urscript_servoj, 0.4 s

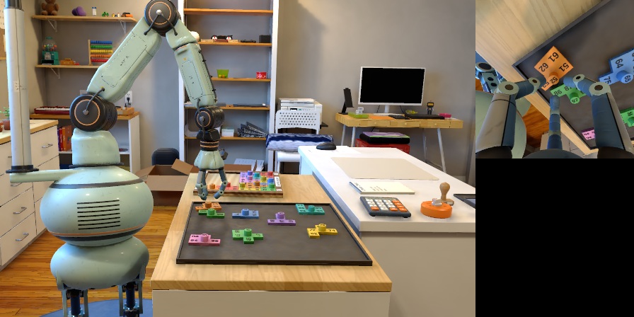R joints 111 33 130 26 23 33, -172 -345 780, 0 1 -100, -98 -20 0, 34, tips 0 -25 147, 22 13 147, -22 13 146. Torso joints 191. Base. Camera -1521 -6 1197, 93 -30 -21, -30 -95 2
servoj([1.9333, 0.5804, 2.2745, 0.4537, 0.3983, 0.5791])
rq_move(194)
set_thumb([0.000, -0.025, 0.147])
set_index([0.022, 0.013, 0.147])
set_middle([-0.022, 0.013, 0.146])
set_torso([0.191])
set_base([0.000, 0.000, 0.0000])

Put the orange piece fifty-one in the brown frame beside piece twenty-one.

servoj([1.9199, 0.6560, 2.2724, 0.5497, 0.3329, 0.4903])
rq_move(214)
set_thumb([0.000, -0.018, 0.147])
set_index([0.017, 0.009, 0.147])
set_middle([-0.017, 0.010, 0.146])
